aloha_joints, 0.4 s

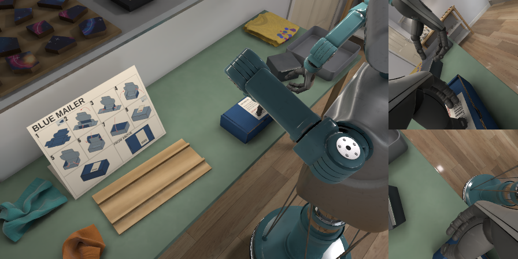R joints 93 63 -111 142 53 -75 -94, 373 -253 922, 79 -1 -62, -62 1 -79, 18, tips 15 31 124, 21 63 125, 4 64 126. L joints 110 -10 -143 91 -65 -1 168, 397 -107 858, 9 -1 -100, 1 100 -1, 29, tips 15 -25 124, 20 -68 125, 4 -69 125. Torso joints 323. Base. Camera 36 785 1856, 39 -50 -77, -78 -63 1
[1.923, -0.177, -2.490, 1.595, -1.138, -0.024, 2.938, 0.30, 0.015, -0.025, 0.124, 0.020, -0.068, 0.125, 0.004, -0.069, 0.125, 1.615, 1.105, -1.946, 2.479, 0.930, -1.304, -1.632, 0.18, 0.015, 0.031, 0.124, 0.021, 0.063, 0.125, 0.004, 0.064, 0.126, 0.323, 0.000, 0.000, 0.000]

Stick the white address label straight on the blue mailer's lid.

[1.855, -0.107, -2.414, 1.586, -1.211, 0.058, 2.854, 0.33, 0.016, -0.023, 0.125, 0.021, -0.069, 0.126, 0.004, -0.069, 0.126, 1.615, 1.105, -1.946, 2.478, 0.932, -1.304, -1.633, 0.18, 0.016, 0.031, 0.124, 0.021, 0.063, 0.125, 0.004, 0.064, 0.126, 0.323, 0.000, 0.000, 0.000]
